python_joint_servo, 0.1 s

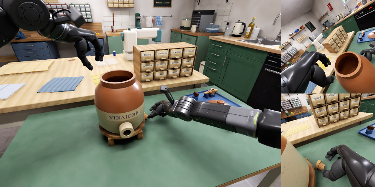R joints 106 22 -110 70 -113 26 -76, 732 -17 40, 17 70 -69, 95 -29 -7, 38, tips 15 20 124, 23 73 125, 6 73 125, -10 40 66, -21 39 59. L joints 125 43 -81 85 81 -68 29, 638 185 327, 29 -9 -95, -91 29 -30, 36, tips 15 -21 124, 24 -72 125, 7 -73 125, -10 -40 66, -21 -39 59. Torso joints 165. Base. Camera 188 5 468, 86 5 -50, 5 -100 -1
right.servo_j([1.845, 0.383, -1.926, 1.219, -1.969, 0.446, -1.320])
right.gripper.move(0.038)
right.move_thumb(0.015, 0.020, 0.124)
right.move_index(0.023, 0.073, 0.125)
right.move_middle(0.006, 0.073, 0.125)
right.move_ring(-0.010, 0.040, 0.066)
right.move_little(-0.021, 0.039, 0.059)
left.servo_j([2.190, 0.749, -1.409, 1.480, 1.419, -1.190, 0.499])
left.gripper.move(0.036)
left.move_thumb(0.015, -0.021, 0.124)
left.move_index(0.024, -0.072, 0.125)
left.move_middle(0.007, -0.073, 0.125)
left.move_ring(-0.010, -0.040, 0.066)
left.move_little(-0.021, -0.039, 0.059)
torso.move(0.165)
base.move(0.000, 0.000, 0.000)

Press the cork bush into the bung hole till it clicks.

right.servo_j([1.820, 0.348, -1.919, 1.200, -2.026, 0.451, -1.265])
right.move_index(0.023, 0.073, 0.126)
left.move_thumb(0.015, -0.022, 0.124)
left.move_index(0.024, -0.071, 0.125)
left.move_middle(0.006, -0.072, 0.125)
left.move_little(-0.021, -0.039, 0.058)
